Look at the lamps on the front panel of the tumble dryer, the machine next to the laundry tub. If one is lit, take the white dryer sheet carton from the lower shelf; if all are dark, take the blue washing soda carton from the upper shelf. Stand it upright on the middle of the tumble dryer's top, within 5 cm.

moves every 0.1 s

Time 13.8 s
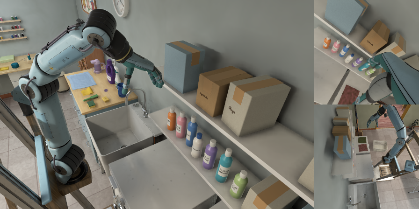C535 R486582397500600500586500552096t515488623i521606624m504606625r487607622l472604602e392586407

R499499500
R496504494500499499500
R492512483500498498500
R486521471500496496500
R481529461500494495500
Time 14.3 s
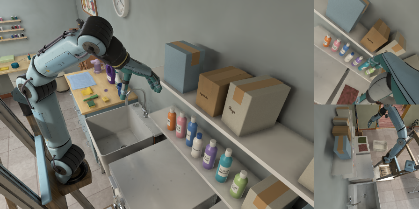C535 R484586392502600500584498554096t515488623i521606624m504606625r487607622l472604602e390586408

R475533455500492496500
R470536453501491497500
R463535454503489497500
R457533458505486497500
R456529465508484496500
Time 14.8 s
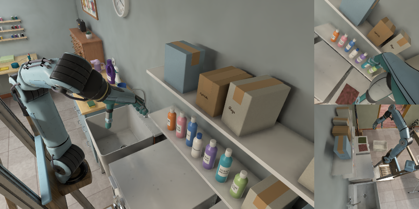C535 R471599375507600504576492565096t515488623i521606624m504606625r487607622l472604602e382586408

R459523472509483494500
R466517479510484492500
R474512484509486491500
R482508489507490493500
hold
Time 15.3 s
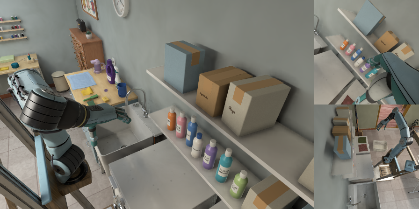C535 R460605367515597517561477576096t515488623i521606624m504606625r487607622l472604602e382586407

R495502497501497498500
hold
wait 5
R498499501
hold
hold
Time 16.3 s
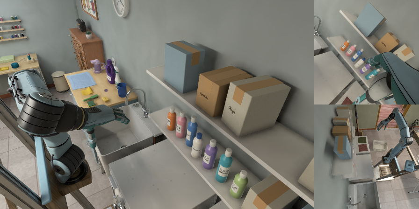C535 R460605367515597518559476577096t515488623i521606624m504606625r487607622l472604602e382586406

hold
hold
Rt500499499i500502499
Rt500492497i500509496m500505498r500502499
Rt498485492i500517490m500513493r500510495l499505497
Rt499481487i500522484m500520486r500516490l499511492
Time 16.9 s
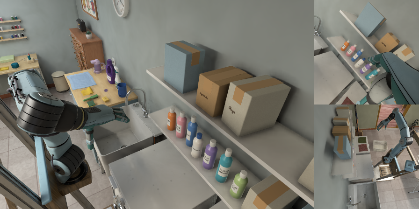C535 R459605367515597518559476577096t514477618i521616620m504615621r487613619l471607600e382586406

Rt500484487i500517488m500514489r500517488l498517485
Rt500491492i500510490m500510491r500510491l499513488
Rt501495496i500504495m500506495r500507493
Rt501498498r500506495l499504495
Rr500504497l499503496
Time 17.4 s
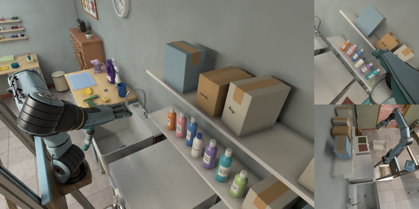C535 R459605367515597518559476577096t515464607i521630607m504630609r487630605l470622587e382586406

R505494507498500502500
R514486518494501505500
R525477532488502508500
R532470544483502510500
R535466553479501510500
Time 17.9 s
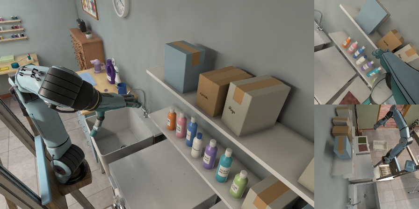C535 R467599376507600506562491578096t515463607i521630607m504630608r487631605l470623586e383586407

R534465560477501510500
R532466566476500509500
R527467571475499508500
R521470574475497506500
R516474577475496504500
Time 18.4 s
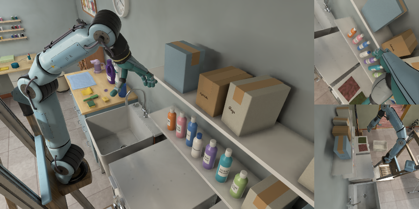C535 R478587400495596473560525576096t515463607i521630607m504630608r487631605l470623586e391586407

R509478579476495502500
R504482580476494500500
R498487581477493497500
R494490581478492494500
R491494581480492491500
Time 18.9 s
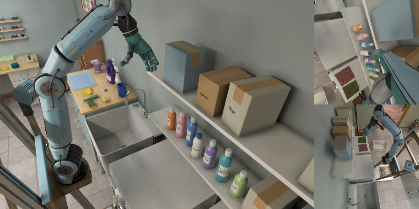C535 R479581427499584446555546570096t515463607i521630607m504630608r487631605l470623585e400586412

R489498581481492489500
R489501581482492486500
R490504581483493483500
R492507580484493481500
R496509578486494479500
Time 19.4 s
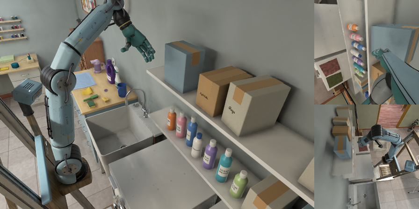C535 R477581460521565427558552563096t515463607i521630607m504630608r487631605l469624585e403587420

R501511576487495477500
R506512573489497476500
R512513570490498475500
R517514567491500474500
R523515564491501474500e524515541
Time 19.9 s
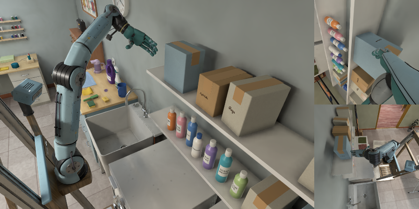C535 R481585488541544420572539558096t515463607i521630607m504630608r487631605l469624585e409590432

R529516561492503474500e527519545
R536516558493504474500e529524550
R542517556493505474500
R546517552494506475500
R548516549495506476500
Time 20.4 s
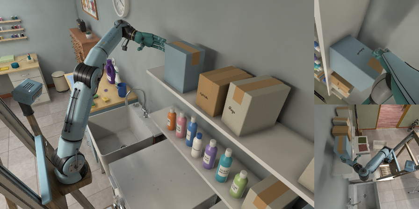C535 R496591510547521414585518550096t515463607i521630607m504630608r487631605l469624585e420600452

R546514542496506478500
R542511534496506481500
R531508523497505486500
R519504512
hold
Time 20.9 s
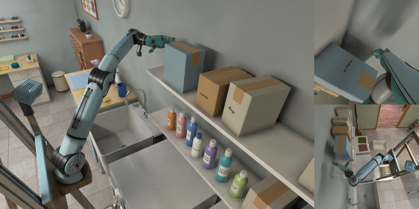C535 R509594521544509411590502544096t515463607i521630607m504630608r487631605l469624585e428614471

hold
R500499499
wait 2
R505499495
R513498488
R522498480
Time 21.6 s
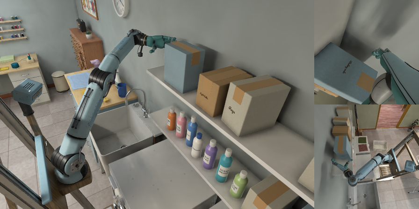C535 R510594521544508411590501544096t515463607i521630607m504630608r487631605l469624585e429615471

R526498473
R526498470
R522499470
R517499474e506487476
R512499478e505490480
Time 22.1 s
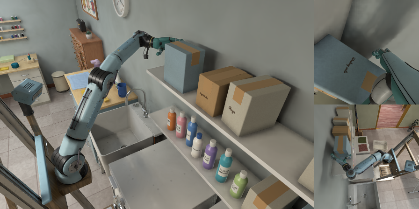C535 R521594511544508410590501544096t515463607i521630607m504630608r487631605l469624585e431610463

R507499485
R504498490m500499501l501499501
R502499493t500504503i500496503m500496503r500496503l502496505
R501499496t500505505i500495505m500495505r500495504l502495506
R500499497i500495504m500495504r500495504l501495505
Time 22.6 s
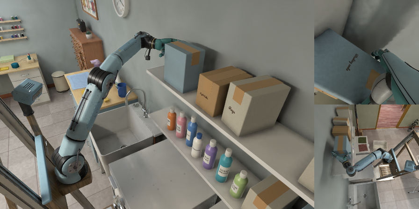C535 R523594507544508410590501544096t515466609i521627610m504627611r487627607l471620590e432608459

Rt500503503i500495504m500495504r500496504l501495505
R499499498t500503502i500494504m500494504r500496504l500495505
Rt500503502m500495504r500496504l500499500
Rt500503502i500496503m500495504r500495504
R499498497t500503502i500497503m500495504r500494504
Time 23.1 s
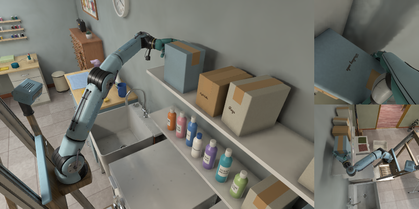C535 R523594507544508410590501544096t515472614i521619615m504619618r487621613l472615594e432608458

Rt500504502i500497503m500495504r500494504l500502499
R500499498t500504502i500501499m500494503r500494504
Rt500504502m500494503r500495503l500501499
Rt500503502m500496501r500494503
R499499498t500507503i500493503r500498501l500499501
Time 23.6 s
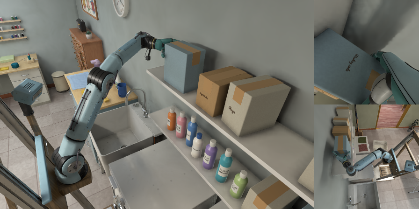C535 R523594507544508411590501544096t515476616i521620615m504613622r487613618l472615594e432608458

Rt501516506i500488506m500494501r500497501
Rt501524507i500485506m500492501r500496501l499499501
Rt501522506i500490504m500491501
Rt501522506i500489505m500489502l500499501
R499499498l500499501
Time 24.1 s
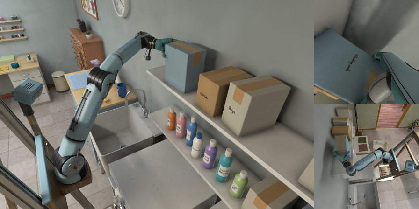C535 R524594506544508411590501544096t515481619i521614618m504612622r487612618l472615595e432608458

hold
Rt501520505i499487504
hold
R496497498501500500500
R493494497502499501500i500490504r501496501l500498501
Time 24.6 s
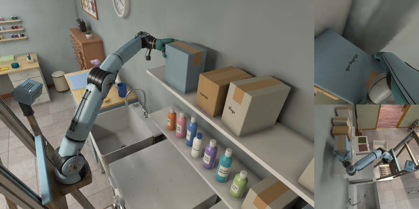C535 R524594506544508411590501544096t515481619i520613618m504612622r487612618l472614595e432607458

R490491495504497502500
R488487493506496503500
R487483490508495504500t496520505i499489504m501489502r500497501l500498502
R486480488509494505500
R485479487510492507500t494519504
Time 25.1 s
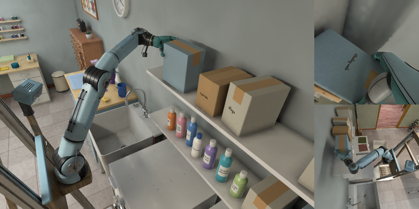C535 R521590504549517414587502550096t518481619i522614618m504612622r488611618l472612596e429603452

R485478486511491508500
R484478485511491509500t493519504l500499501
R484478484511491509500
R483479484511491509500
R483479484511490509500t492518504l501498501
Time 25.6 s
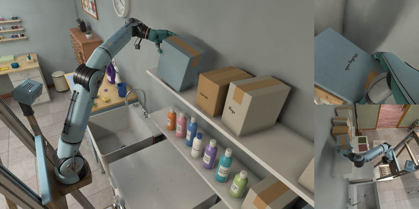C535 R516584498556534424579504561096t518482619i521614618m505612622r488611618l471613596e423597442

R484479484510490509500
R484479484510490509500
R485480485509490509500m500488502r501497501l501497502
R485480486508490508500
R486481488507491508500
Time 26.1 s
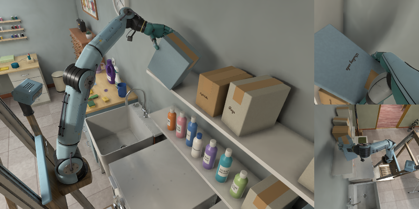C535 R511577493561550438570504572096t516482619i521614618m506612622r489612618l473610598e418592432

R487482489505492507500
R490486492504494505500t494517504i500489504m498489502l499498502
hold
R496494498
Ri500491504r499496501l500497502
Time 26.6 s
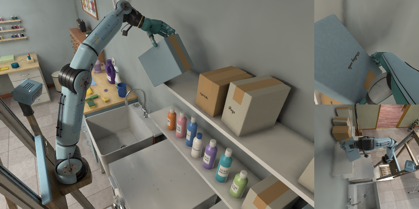C535 R508573491562557445564505577096t515482620i521612619m505611623r489611619l472608600e416591429

hold
hold
hold
hold
hold
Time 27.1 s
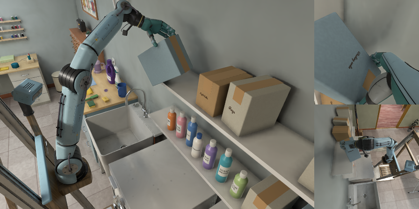C535 R508573491562557445564505577096t515483620i521613619m505611623r488611618l472605601e416591429

R498497498t495515503m499488502
hold
hold
hold
hold
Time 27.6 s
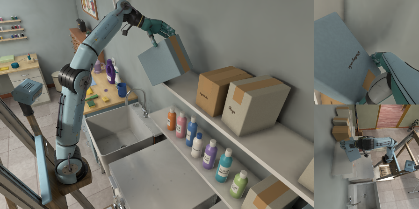C535 R508573490562557445564505577096t516483620i521613619m505611623r488611618l472605601e416591429

Rt494516503i500489504r500496502
R498496500t494518503i500488504m500487502
R498495500r500495502
R498494500r500493502
R498495499
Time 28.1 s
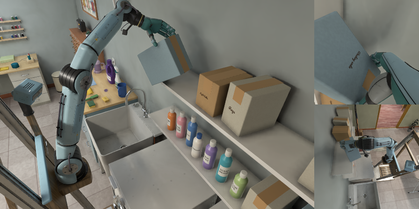C535 R508572490562557445564505577096t516483620i522613619m505611623r489611619l472605601e416591429

R498496499
hold
hold
R489495496500501500500
R480492492
R469489487500504500500t494517503m499486502
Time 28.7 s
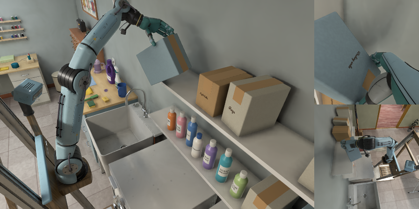C535 R505571489561557445564505577096t516483620i522613619m505611623r489611619l472605601e415591429

R463489484500506500500
R459498482500511500500
R458512481500515500500
R463531481500518500500
R470548482500519500500
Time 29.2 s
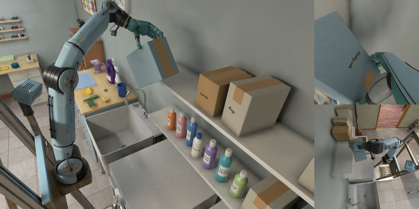C535 R490575482552557436576505565096t517483620i522613619m505611623r488611619l472605601e405588424

R479561483500518500500
R485568484500517500500
R490571484500514500500
R493573484500512500500
R494573484500510500500
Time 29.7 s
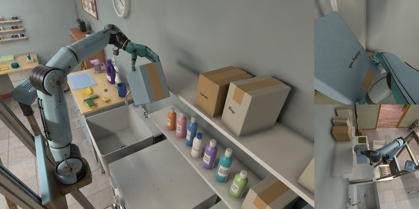C535 R485602476538556426587505548096t517483620i522613620m505611623r488611619l472605601e395586418

R495573484500509500500
R496572484500508501500
R496572484501507501500m499485503r499493502
R496572483501507501500
R496572482501506500500
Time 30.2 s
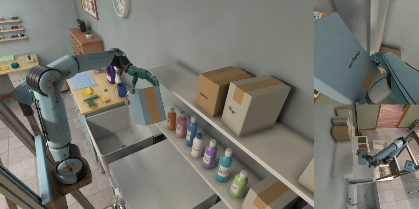C535 R484631469530557423592505539096t517483620i521612620m505611624r488610619l472605601e393586416

R496571481500505500500
R497571480500504500500
R497571479500504500500
R497571478500504500500t493517503r500492503
R497571478
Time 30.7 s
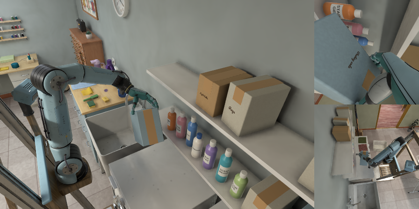C535 R483659461525556421594505534096t517483620i521612620m505611624r488610620l472605601e396586418

R497570477500503500500
R498571477r500491503
R499570476e536506514
R500570476500501500500e542508515
R501570475t492517503i501490503r500490503e547511517
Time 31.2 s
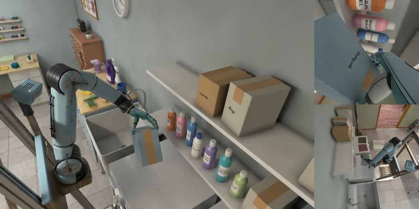C535 R483688452524556421595504531096t517483620i521612620m505610624r488610620l472605601e408588423

R502570475
R504569474
R506569474
R509568473500499501500
R513567472
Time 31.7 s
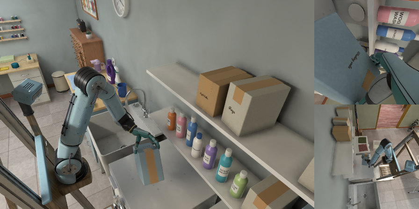C535 R485712443523556421595505531096t517482620i522611620m505610624r488610621l472605601e429596432

R517565472500498500500
R524561473501497500500e566543510
R531555475501496500500e562543503
R538544480501496500500e552538496
R543533485e540531494
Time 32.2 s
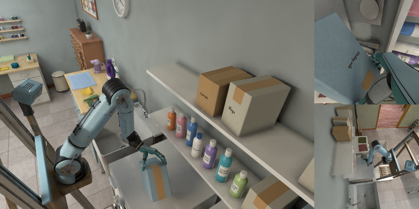C535 R497738433526557422594505535096t517482620i522611620m505610624r488610621l472605601e454611436

R544522492500497500500
R542513497
R535509502
R528508504
R517506504500499499500
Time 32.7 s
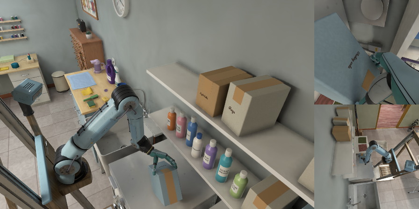C535 R511744432528557422593505537096t517482620i522611620m505610624r488610621l472605601e463619434

hold
R502499501
hold
hold
hold
hold
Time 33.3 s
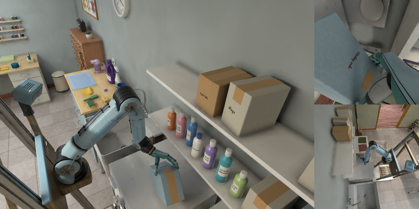C535 R514745432529556423593505538096t517482620i522611620m505610624r488610621l472605601e465621434

hold
R499497502
Rt491518503m500485502r501491502
hold
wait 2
R497503504498500500500i500490503r500489503
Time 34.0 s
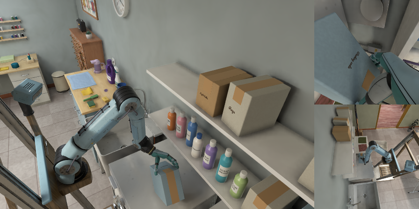C535 R514745433529556423593505538096t516482620i522611620m505610624r489610620l472605601e465620435

R494507509497500499500
R491510517494500497500
R488509523492500496500
R486508529489500495500
R485506532488500495500t492518503r500491503
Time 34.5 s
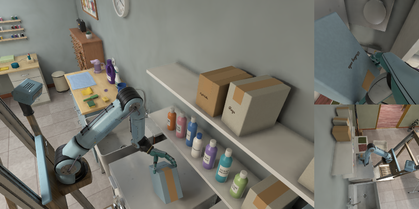C535 R511749439530550419593504537096t516482620i522611620m505610624r489609621l472605601e467627443

R484505534487499494500
R483506535487499494500
R483506535486499494500r500493502e497532544
R483507535486500494500
R483510535486500494500
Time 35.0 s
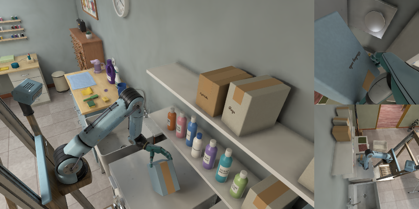C535 R505750452534532412593503537096t515482620i522611620m505610624r489610621l472605601e466638460

R483512534486500494500
R483515533486500494500
R484517532486500495500t497517503
R485519531486500495500
R486520530486500495500e482543541
